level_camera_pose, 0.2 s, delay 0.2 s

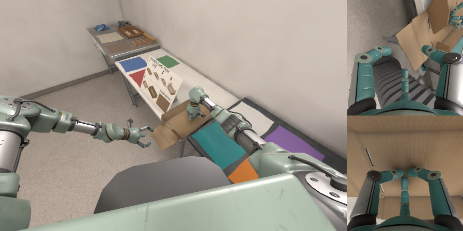R 134 688 518, 0 100 1, -99 0 -11, 11, tips 0 -13 141, 12 6 142, -12 6 142. L -162 656 341, 55 77 32, 55 -62 56, 71, tips 0 48 146, 36 -21 146, -36 -21 146. Base. Head -10 52. Camera 1501, 0 79 61, 100 0 0
R533672379500600501401500489011t500500500i500500500m500500500 L460664335555577532555438556071t500500500i500500500m500500500 B500500500 E500500

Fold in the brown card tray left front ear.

R534676378500600500401500489027t500491505i507504504m495504504 L466656353560580511549454574076t500498501i504498501m496498501
